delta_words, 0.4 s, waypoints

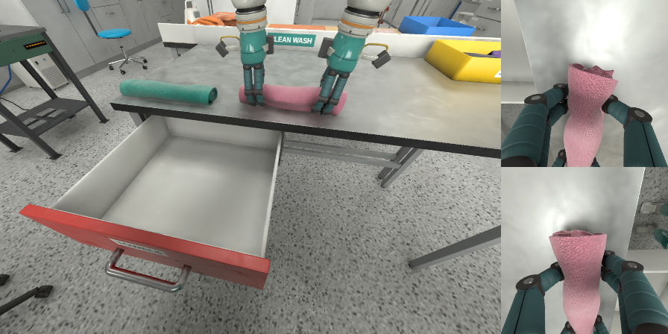R 172 218 402, -10 99 6, -21 4 -98, 20, tips 0 -23 145, 12 14 147, -12 14 146. L 21 219 443, 12 99 3, 21 -5 98, 21, tips 0 23 145, 12 -15 146, -12 -14 146. Base. Head 12 48. Camera 1037, 0 74 67, 100 0 0

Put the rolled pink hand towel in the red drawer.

R up 1 tipaway 0 close 1t500500501i500499500m500499501 L up 2 tipaway 0 close 2t500498500i500500501m500501500 B500500500 E500499
